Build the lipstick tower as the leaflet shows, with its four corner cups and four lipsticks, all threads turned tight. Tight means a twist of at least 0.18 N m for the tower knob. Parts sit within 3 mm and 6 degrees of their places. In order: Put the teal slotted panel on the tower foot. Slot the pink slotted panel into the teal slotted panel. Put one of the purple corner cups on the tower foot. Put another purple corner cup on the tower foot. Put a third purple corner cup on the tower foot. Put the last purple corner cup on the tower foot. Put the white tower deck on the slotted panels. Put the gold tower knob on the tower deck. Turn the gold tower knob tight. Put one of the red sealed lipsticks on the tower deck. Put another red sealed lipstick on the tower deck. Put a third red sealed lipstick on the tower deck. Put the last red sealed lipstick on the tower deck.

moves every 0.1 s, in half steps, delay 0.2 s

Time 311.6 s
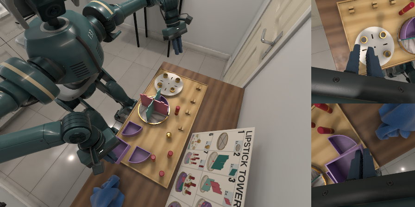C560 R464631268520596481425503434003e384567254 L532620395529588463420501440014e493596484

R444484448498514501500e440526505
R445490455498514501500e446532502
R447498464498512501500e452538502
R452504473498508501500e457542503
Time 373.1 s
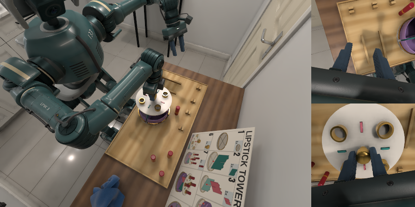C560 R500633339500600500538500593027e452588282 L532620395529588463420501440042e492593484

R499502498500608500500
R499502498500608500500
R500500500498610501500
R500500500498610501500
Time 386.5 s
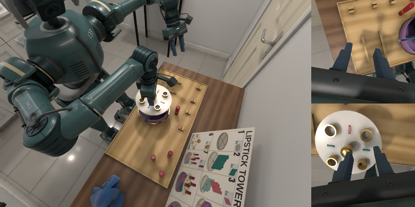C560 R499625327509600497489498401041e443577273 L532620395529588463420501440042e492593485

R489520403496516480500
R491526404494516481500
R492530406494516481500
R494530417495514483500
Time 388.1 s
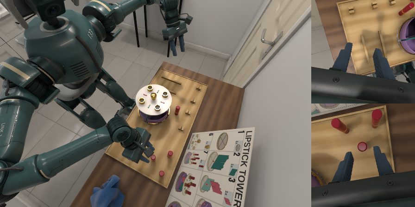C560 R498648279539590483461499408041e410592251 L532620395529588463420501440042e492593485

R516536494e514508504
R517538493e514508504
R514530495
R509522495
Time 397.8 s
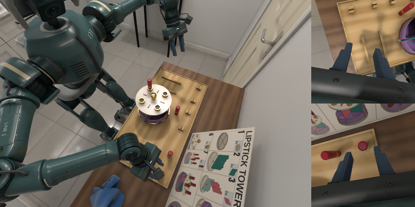C560 R507648264540589479454500411042e413592252 L532620395529588463420501440042e492593484

R516538491
R515532492
R510524494
R506512498
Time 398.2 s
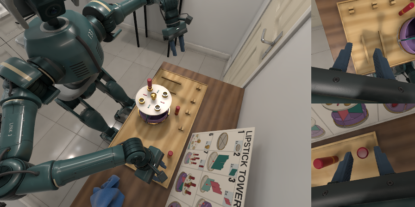C560 R510656262540589479454500411042e416595253 L532620395529588463420501440042e492593484

hold
hold
R500500500500500500460
R500500500500500500460
R500500500500500500460
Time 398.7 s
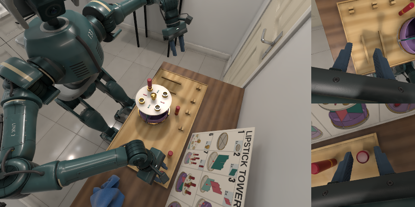C560 R511658262540589479454500411042e417597253 L532620395529588463420501440042e492593484

hold
hold
hold
hold
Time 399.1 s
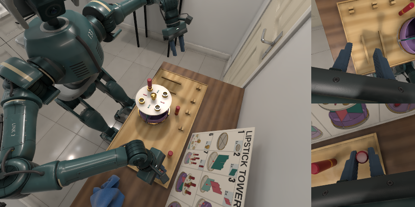C560 R511658262540589479454500411020e417597253 L532620395529588463420501440042e492593484

hold
R500482500
R498460504
R494438521500496500500
R489426542500494500500
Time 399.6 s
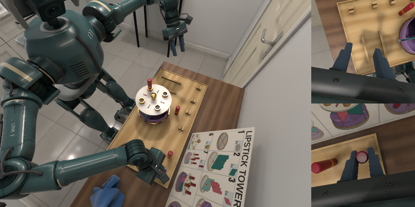C560 R511655262540589479454500411020e417596253 L532620395529588463420501440042e492593484

R482426561500490500500
R478436575500488500500e497464503
R474446586500486500500
R474452592501486502500
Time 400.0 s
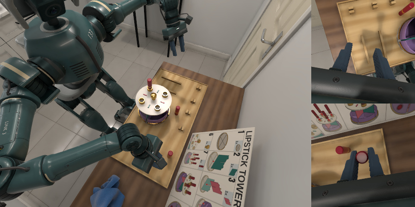C560 R508640272542589481459500409020e415591253 L532620395529588463420501440042e492593484

R474458595501486502500
R472462596500484500500
R471466597500484500500
R471466600500484500500
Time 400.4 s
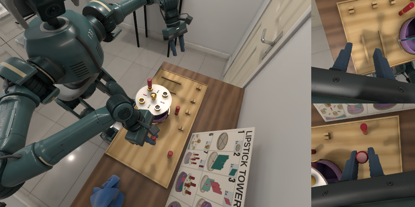C560 R501630292543589485469499405020e416584254 L532620395529588463420501440042e492593484

R472466599500484500500e532464525
R471466597501484502500e535464528
R471470594501486502500e538470531
R473474590500486500500
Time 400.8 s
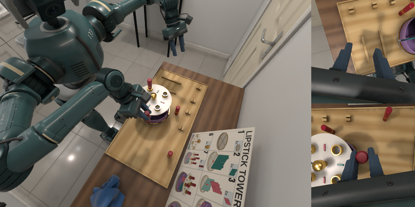C560 R495623313545589490481498402020e422578258 L532620395529588463420501440042e492593484

R475484581500488500500
R480496565500490500500
R489512539500492500500
R496520517
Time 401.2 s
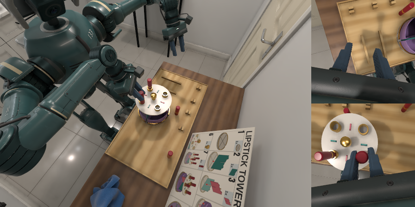C560 R488618331545589494490498401020e430572265 L532620395529588463420501440042e492593484

R498516504
hold
hold
hold
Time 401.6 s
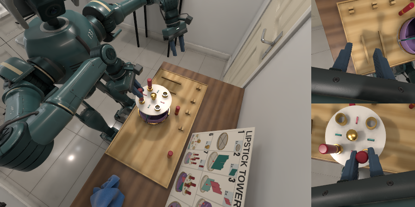C560 R487621335546589495493498400020e434572267 L532620395529588463420501440042e492593484

R502502499
R502508499501500502500
R500512500
R500512500
R500510500
R500510500
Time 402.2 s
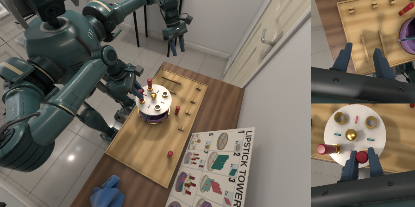C560 R487623335545589495493499400020e434573267 L532620395529588463420501440042e492593484

R500510500
R500510500
R500510500
R500510500
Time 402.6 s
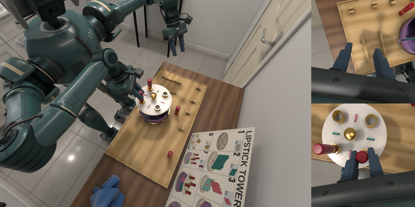C560 R487625335545589496493499400020e434575267 L532620395529588463420501440042e492593484

R500508500
hold
hold
R500504500498500501514
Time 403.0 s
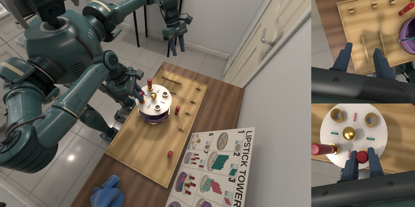C560 R488627335545589496493499400020e434576267 L532620395529588463420501440042e492593484

hold
R500502500
hold
R496492501
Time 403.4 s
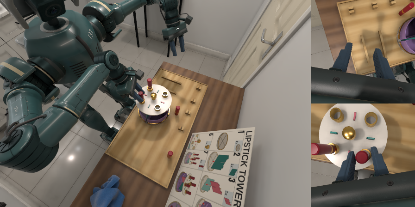C560 R488628335545589495493498400034e435576267 L532620395529588463420501440042e492593484

R490478501
R483466502
R479456503
R480458504e486472499
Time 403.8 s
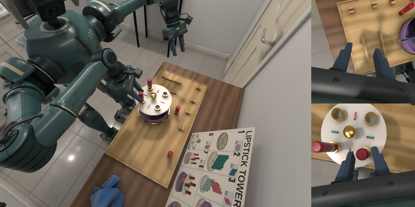C560 R485623335545589495493498400034e434573267 L532620395529588463420501440042e492593484

R486468502e489476502
R492482499501500502500
R497492500
R500498500
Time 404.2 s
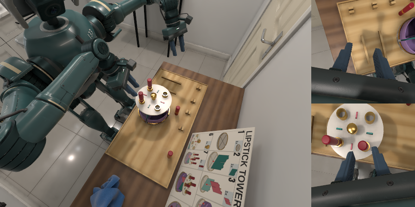C560 R482617335545589495493498400034e431569267 L532620395529588463420501440042e492593485

hold
hold
R503486492500500500508
R510474481
R524484455
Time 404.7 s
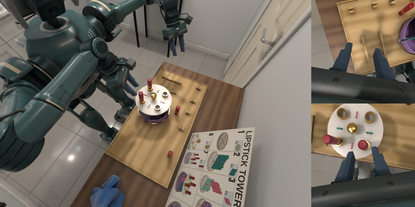C560 R482616335544590495493498400034e431569267 L532620395529588463420501440042e492593485

R539506429
R544528416
R544542414
R543548415
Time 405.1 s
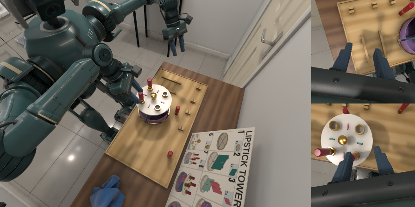C560 R488614324544590496493499400042e426572262 L532620395529588463420501440042e492593485

R543550415499500498500
R544550416e476532481
R542552418e478530484
R542552423e488532489
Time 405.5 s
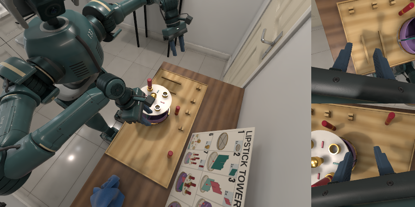C560 R498625306544590496493499400042e420582256 L532620395529588463420501440042e492593485

R542552429e493530492
R536548441500498497500e500524497
R531542454
R528542465
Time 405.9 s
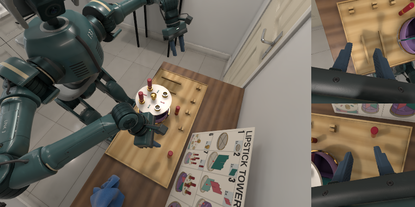C560 R508637288545589497494500400042e417589254 L532620395529588463420501440042e492593485

R527544473
R522536483
R516526491
R509514498
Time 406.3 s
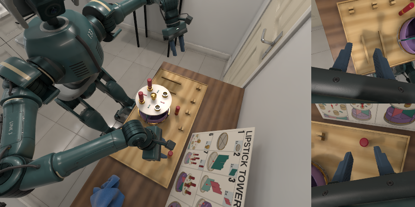C560 R514645283545589497494500400042e419593254 L532620395529588463420501440042e492593485

R503504500
hold
hold
R506512500
R513526499
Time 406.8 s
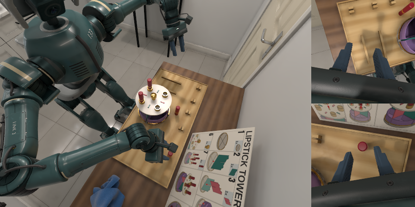C560 R515648282545589497494500400042e420595255 L532620395529588463420501440042e492593485

R517536498
R517538498498500501500
R516532500
R513522499
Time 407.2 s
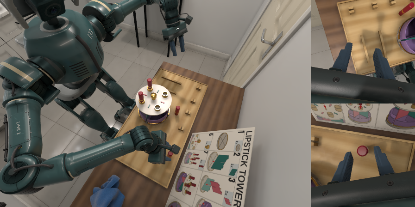C560 R519655282545589497494500400042e424598256 L532620395529588463420501440042e492593485

R507512499
hold
hold
R498500501500500500460
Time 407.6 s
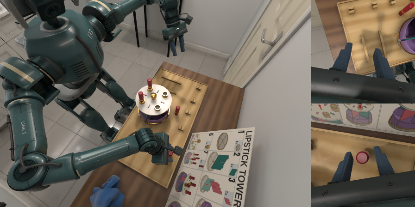C560 R521658282545589497494499400042e425599257 L532620395529588463420501440042e492593485

R499500498500500500460
R499500498500500500460
R500500500500500500467
hold
hold
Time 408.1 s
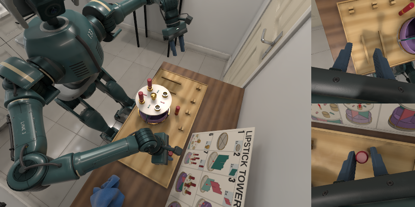C560 R520658282545589497494499400024e425599257 L532620395529588463420501440042e492593485

hold
hold
R500482503
R498460507
R493440525
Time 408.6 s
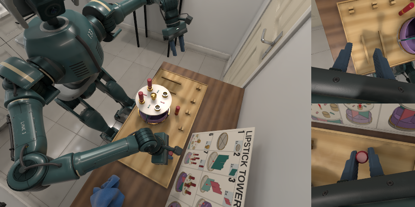C560 R520658282545589497494499400020e425599257 L532620395529588463420501440042e492593485

R486430547
R482426564500498500500e504458505
R478426572500496500500
R476430576
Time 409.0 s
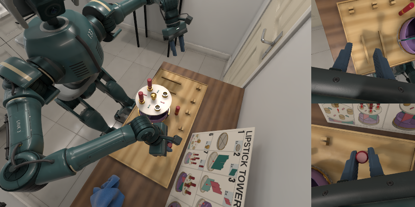C560 R518644289545589497494499400020e425594257 L532620395529588463420501440042e492593485

R476430579501498502500
R476432579501496502500
R476434579
R476442576500498500500
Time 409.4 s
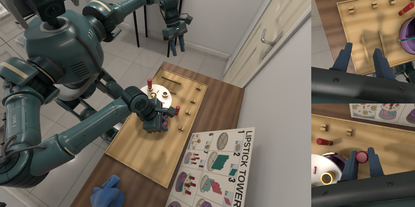C560 R512629305545589497497499400020e428586259 L532620395529588463420501440042e492593485

R480454571500498500500
R482476561
R485498550500498500500e517486517
R491516529e511496509
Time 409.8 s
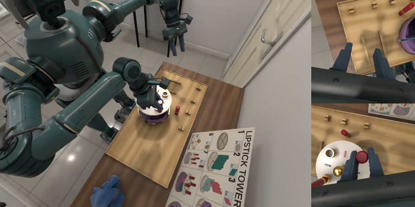C560 R507618321545589498498498400020e433578264 L532620395529588463420501440042e492593484

R495524512501498502500e504506502
R500518503
hold
hold
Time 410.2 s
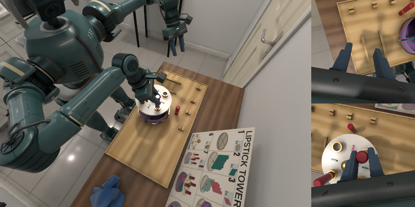C560 R505621327545590499499499400020e435577267 L532620395529588463420501440042e492593485

hold
R499502498
R499506498
R500510497
R502512499
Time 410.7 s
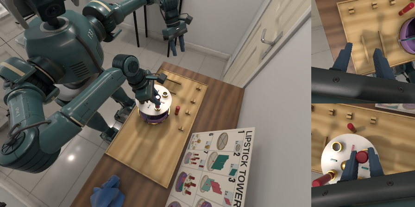C560 R505622326545589499499499400020e435578267 L532620395529588463420501440042e492593484

R500512500
R498510501
R500510500
R500512500
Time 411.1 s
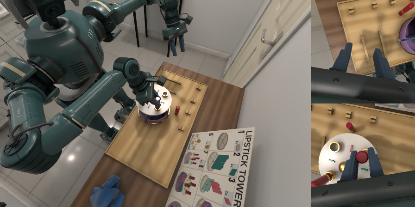C560 R505624326545589499499499400020e435579266 L532620395529588463420501440042e492593484

R500512500
R500510500
R500508500
hold
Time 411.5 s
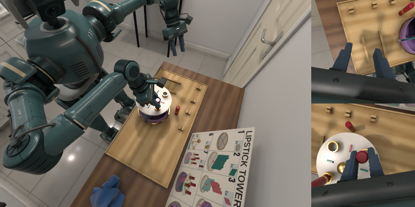C560 R505626326545589499499499400020e436580266 L532620395529588463420501440042e492593484

hold
R500502500500500500514
hold
hold
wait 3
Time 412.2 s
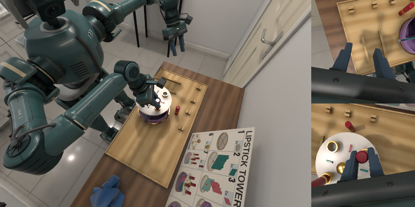C560 R505627326545589499499499400020e436580266 L532620395529588463420501440042e492593484

hold
hold
R497492500
R490480501
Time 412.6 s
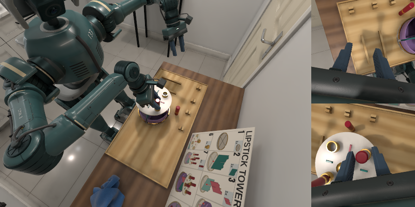C560 R505627326545589499499499400034e436580266 L532620395529588463420501440042e492593485

R483466502
R477456501
R479458500
R484470500
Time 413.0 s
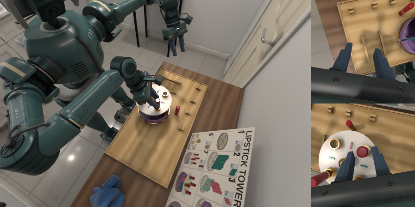C560 R503622326545589499499499400034e434578266 L532620395529588463420501440042e492593484

R492480499
hold
hold
hold
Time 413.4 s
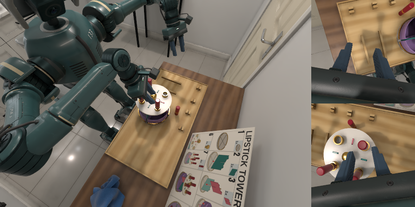C560 R500616326545589498499499400034e432575265 L532620395529588463420501440042e492593484

R492502488 L501506483500510500500
R483504472500498500500 L501512462500522500500
R472506450500496500500 L503518436500538500500
R462508432500496500500e428514454 L504522417503550500500
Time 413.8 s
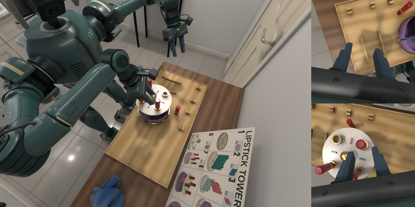C560 R499616325545589498500498400034e431575264 L532621393527588461417501444042e493593484

R456508422502494499500 L504526404503558500500
R454508418502494499500 L504528401502560499500
R453510416500494500500 L504530404500560500500
R452510415 L504530404500560500500
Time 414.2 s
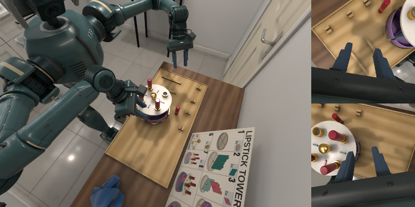C560 R489618307546589501504499400034e412581253 L533626372508589456401501486042e506594467

R453510416500496500500 L502530405500558500500
R456508422499494498500 L502532408502556499500e532510397
R462508432499494498500 L500534421500548497500e522508404
R470506444 L498534438499536498500
